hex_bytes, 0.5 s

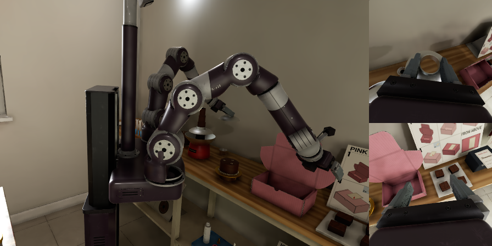R 510 299 723, 69 60 42, 52 0 -85, 94. L 288 223 1306, 84 52 18, 21 -1 -98, 51. Base. Camera 543, 2 23 97, 100 -7 0

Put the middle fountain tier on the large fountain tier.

8008008008008008000008D04533A5A737FE692912800800800
